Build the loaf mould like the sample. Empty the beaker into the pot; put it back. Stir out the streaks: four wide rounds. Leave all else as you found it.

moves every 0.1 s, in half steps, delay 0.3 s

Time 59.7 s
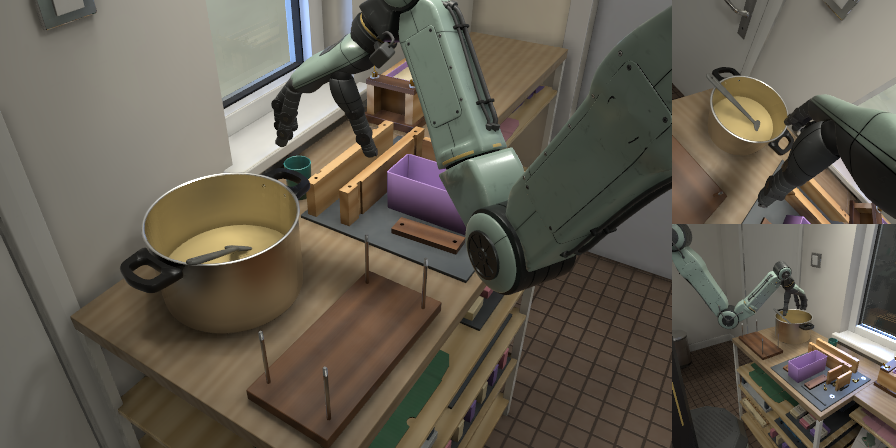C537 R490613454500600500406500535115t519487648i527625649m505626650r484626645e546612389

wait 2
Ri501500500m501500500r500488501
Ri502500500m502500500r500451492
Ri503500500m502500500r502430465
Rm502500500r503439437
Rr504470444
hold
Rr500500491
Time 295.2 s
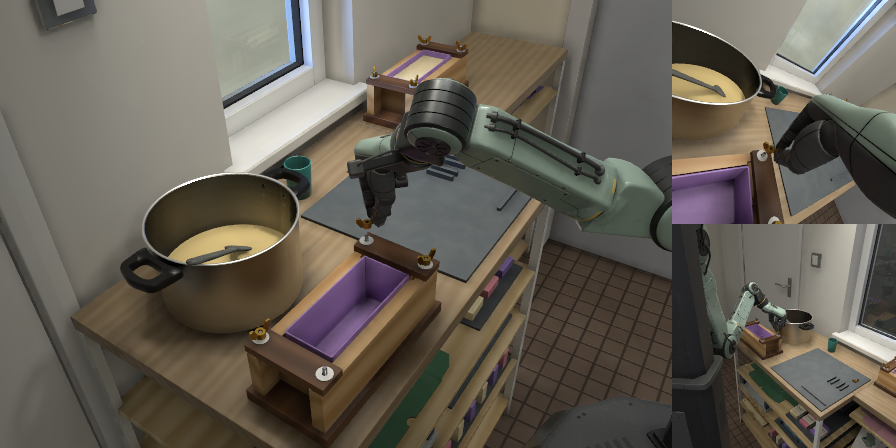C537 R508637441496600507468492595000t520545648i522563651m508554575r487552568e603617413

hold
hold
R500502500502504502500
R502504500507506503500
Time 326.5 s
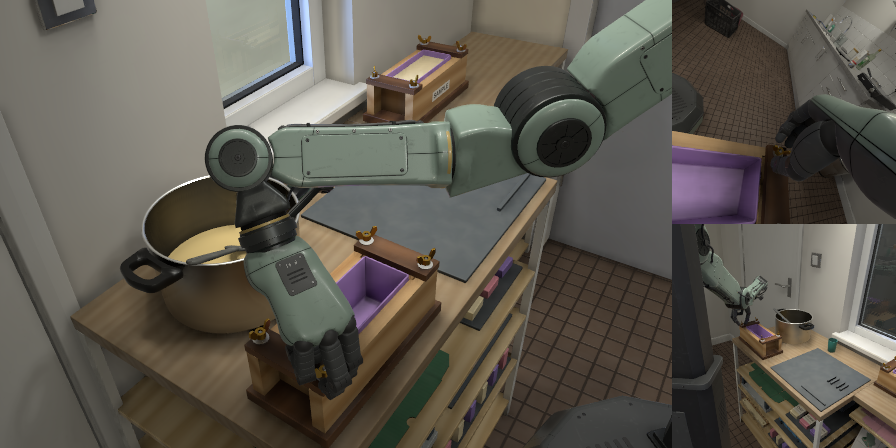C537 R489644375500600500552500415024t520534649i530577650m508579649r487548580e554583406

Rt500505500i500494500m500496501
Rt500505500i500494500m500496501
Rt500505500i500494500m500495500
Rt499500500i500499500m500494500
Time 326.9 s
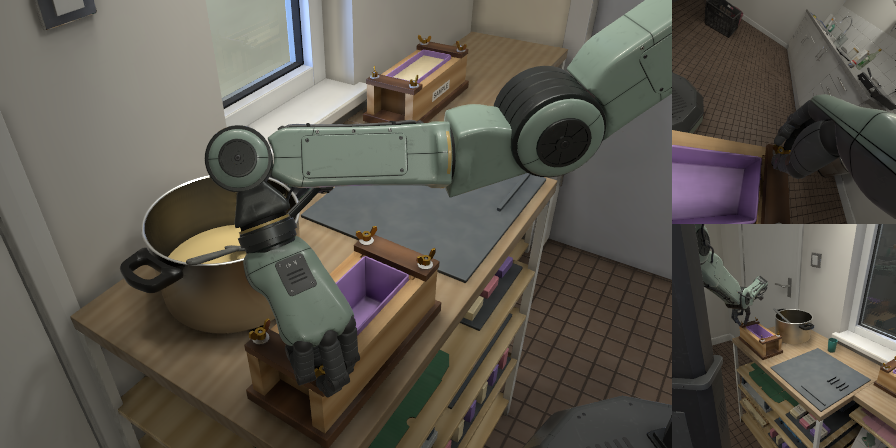C537 R489644375500600500552500415014t520539649i530570650m508574649r487548580e554583406

R500502500i500500499m500494500
Rt500508498i499494498m500497498r500500499
Rt502520494i498488496m499494496r500500497
Rt503530488i497484494m499489493r500500496
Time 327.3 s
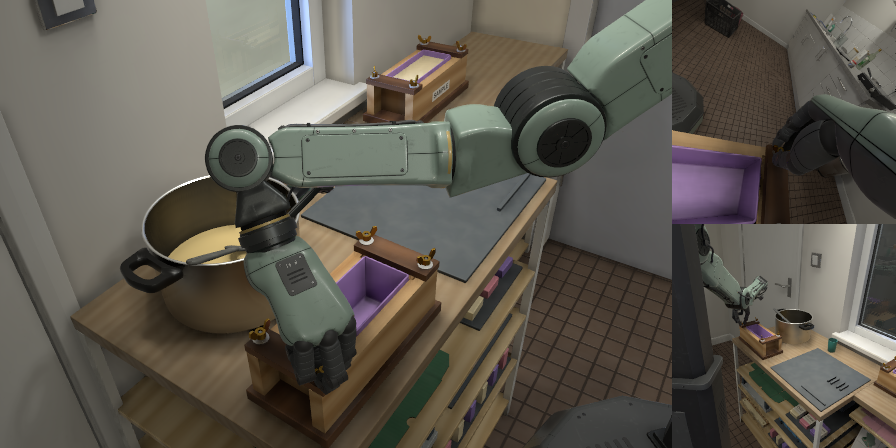C537 R489644375500600500552500415007t520541649i531566651m508569651r487548580e554583406

Rt503528489
R500502500500506500500t503529488i496486494m499486493r500500496
R500502498500528500500m499485492
R500502498500554500500t503528488r500500497
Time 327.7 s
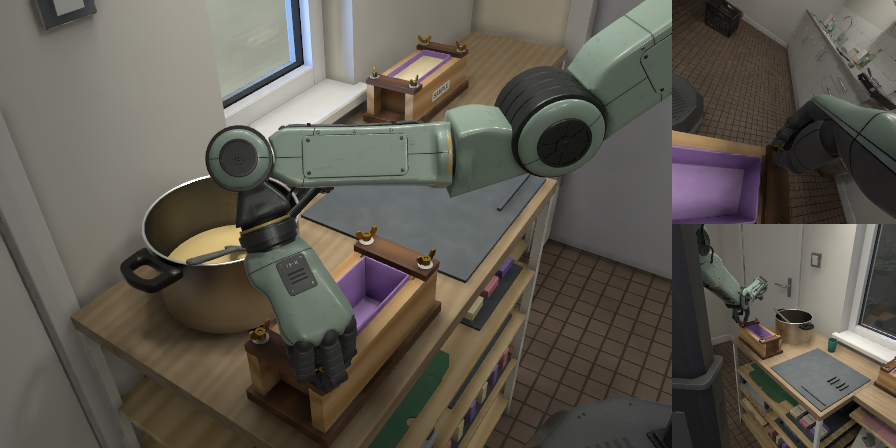C537 R489644375500600500552500415004t520543649i531564650m508569650r487548578e554583406

R500500498500568500500r500501497
R498502498500572500500
R498502498500574500500t505527489m498483491r500501497
R498502498500574502500
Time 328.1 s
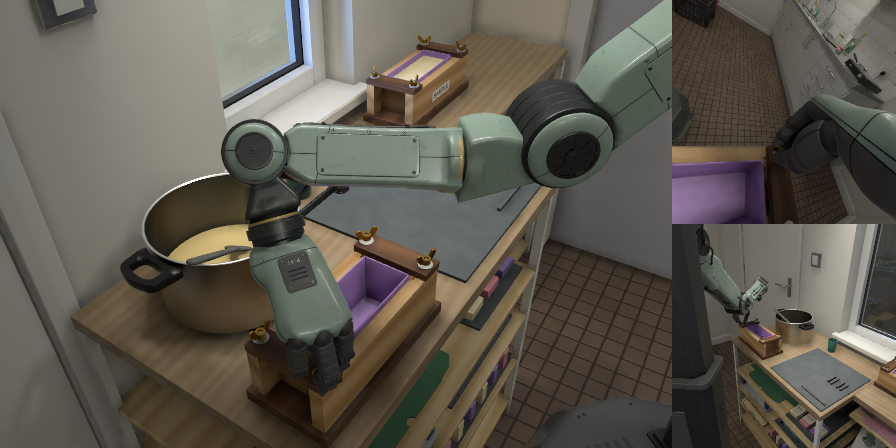C537 R489644375500600500533500406002t519544648i531562650m509570650r487548574e560590408

R498502498500574502500t507527489i497489495m497482491r500501497
R496502499500574502500
R496502499500574500500
R496502501500576500500i497491496r500501499
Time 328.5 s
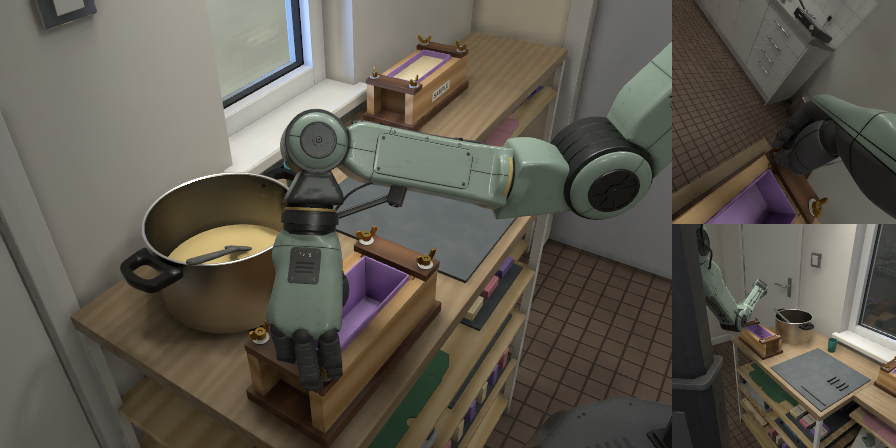C537 R490644375501600500479500402002t517545648i531561649m510571651r487550570e575603411

R498502500500574502500
R498502500500572502500t509528488m499481490
R498502500500570502500
R498502502502568502500
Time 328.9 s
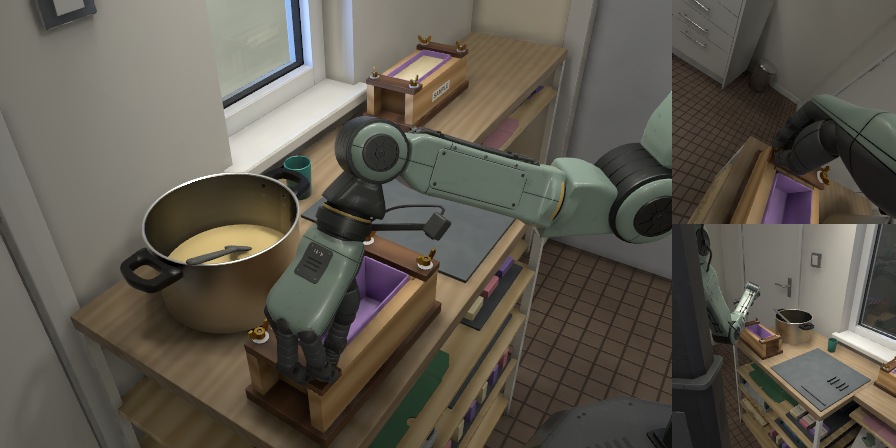C537 R490644375501600500431501428001t517545648i531560649m508571651r487551568e588611409

R498502502502568500500t511527489i498493497m496479489
R498504502500568500500
R500504502502570500500
R501504504502570500500
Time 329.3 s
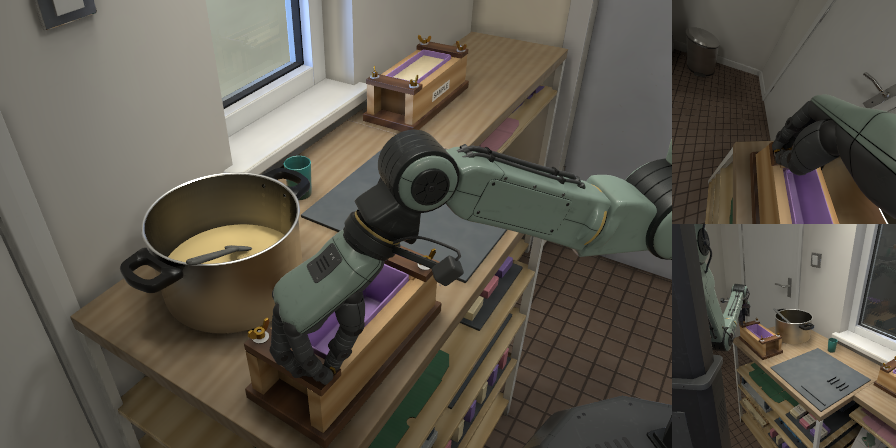C537 R489644374500600500404500472001t516546648i530559648m511573651r487551568e596614405

R501504506502562500500
R501504506502538500500
Rt505517494i498494497m501486493
Rt501504499i500499500m501496499
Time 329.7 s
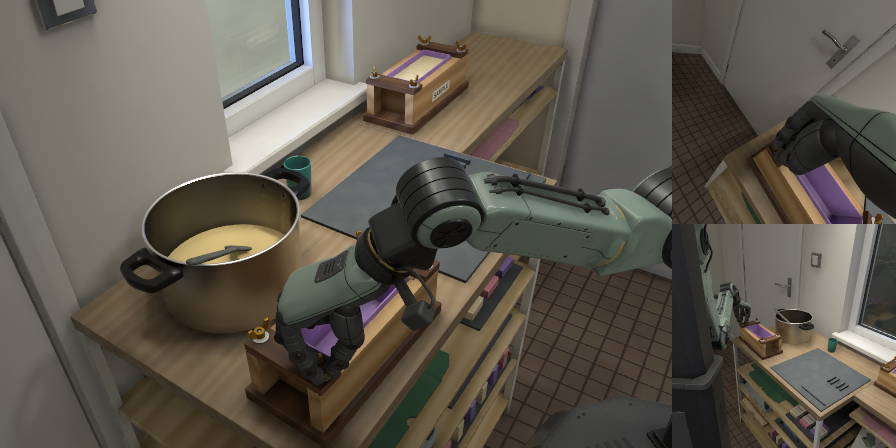C537 R489644374500600499403500523001t518546648i531561649m505572651r487551568e596613400

Rt500499500i500501500m500499500
Ri500501500m499500499
Ri500502500m499500499
Rt501500500i500502500m499500499
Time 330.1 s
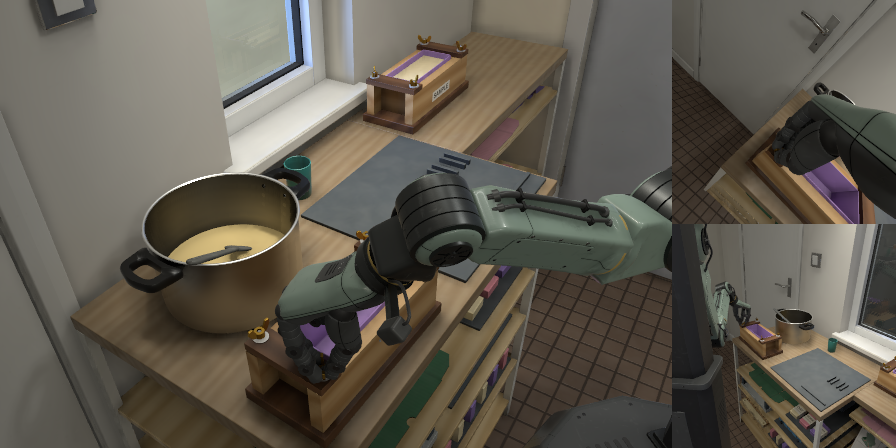C537 R489644374500600499408500538001t519546648i531560649m506573651r487551568e595613398

Rt500498499i500505500m499502499
Rt500492500i502515502m501505499r500498504
Rt501487500i501518500m502509498r500497507
Rt501486501i499519500m503510499r500497508
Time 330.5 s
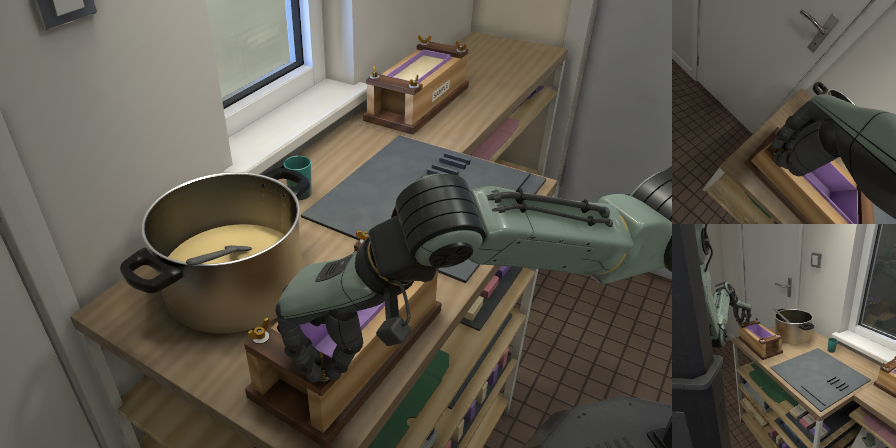C537 R489644374500600499408500539006t519544648i531562649m505575652r487551568e595613398

Rt501493500i499510499m503507499r500499507
Rt500498500i499503500m502501500r500500505
Rt500501500m501498500
Ri500498501m500496501r500500502
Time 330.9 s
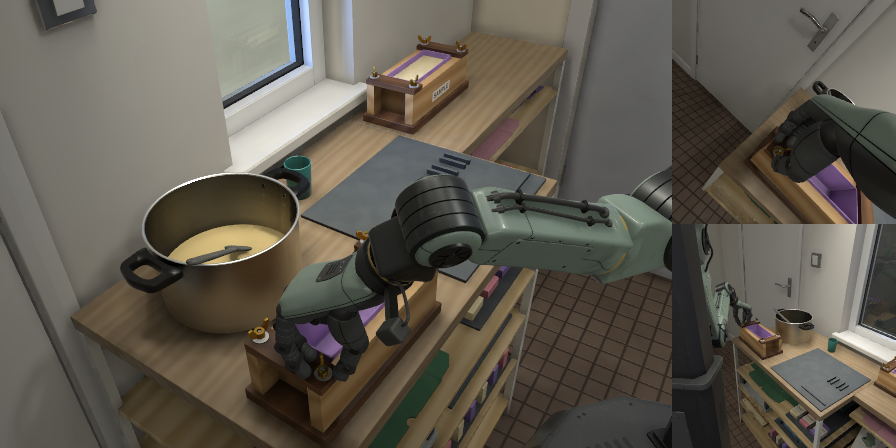C537 R489645375500600500408500539030t519532648i532580649m506583650r487548574e595613398

hold
hold
hold
Rm500500499
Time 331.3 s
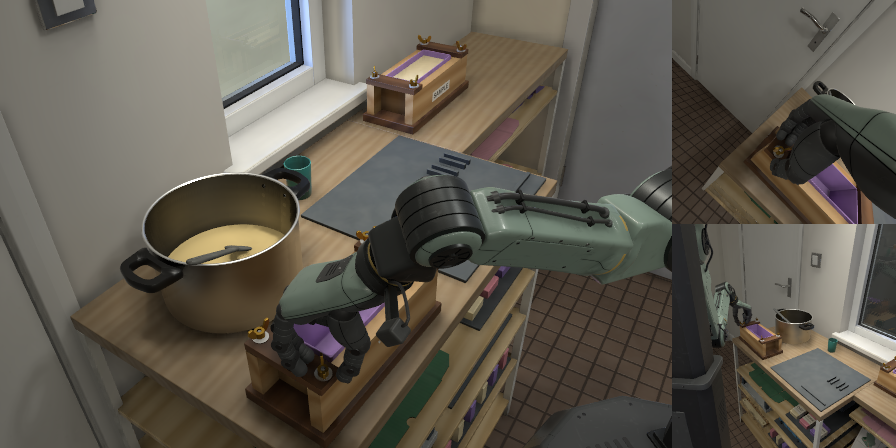C537 R489645375500600500408500539034t520530648i531583650m508584650r487548579e595613398

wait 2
R500486500
R498474500
R489464508
R477460519
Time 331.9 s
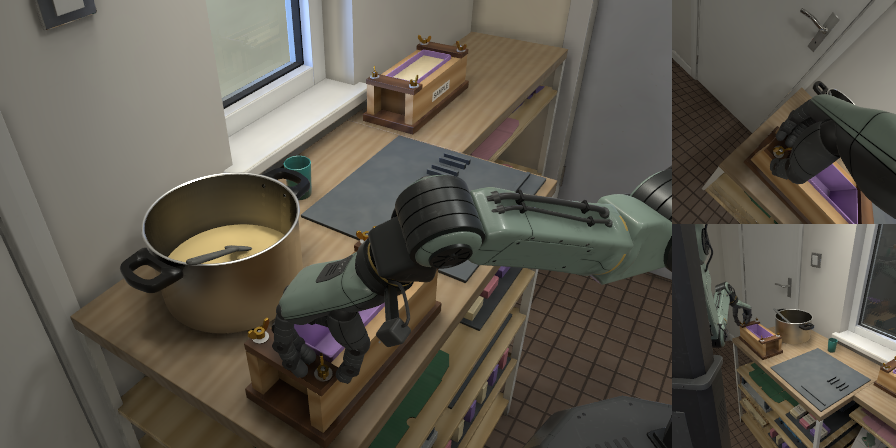C537 R489644375500600500408500539033t520530648i531582650m508582649r487548580e595613398

R453462533
R433470545
R422484553
R419494556
